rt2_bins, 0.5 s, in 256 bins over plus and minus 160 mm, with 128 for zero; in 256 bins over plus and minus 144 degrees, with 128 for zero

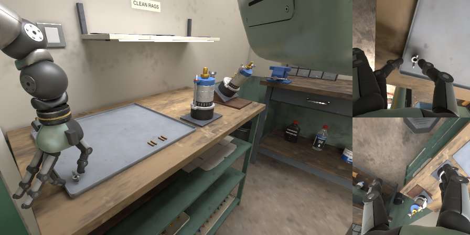R 448 -182 363, 0 0 -100, 0 100 0, 126, tips 0 -75 145, 23 74 147, 0 74 147, -23 74 147. L 199 472 33, -1 0 -100, 86 -51 -1, 32, tips 0 24 145, 23 -99 132, 0 -25 148, -23 -101 130. Base. Camera -153 219 343, 92 -2 -40, -2 -100 2

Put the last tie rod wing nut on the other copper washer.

0 128 128 128 128 128 128 0 128 128 128 128 128 128 128 128 128 128 128 128 133 125 128 128 128 127 212 128 128 128 128 128 128 128 134 126 128 128 128 128 128 128
